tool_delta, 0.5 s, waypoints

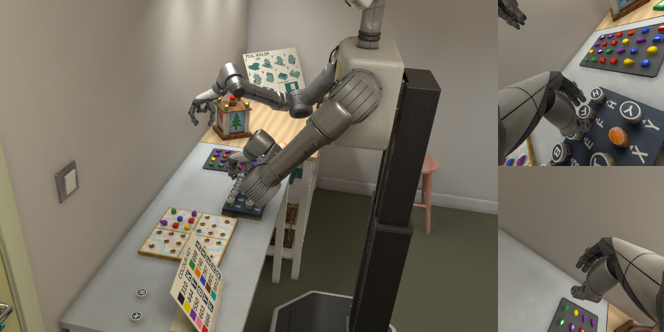R -158 738 1748, 0 100 0, -98 0 19, 39, tips 14 23 134, 25 78 135, 7 78 136, -11 44 71. L 2 922 1620, 0 100 0, 76 0 -65, 40, tips 14 -23 134, 25 -79 136, 7 -79 136, -11 -45 66. Base. Camera 990, 2 47 88, 100 -4 0

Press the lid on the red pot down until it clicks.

R500500500500500500501t500500500i500500500m500501500r500500500 L501476486509500501499t500500500i500500500m500500500r500501504 B500500500
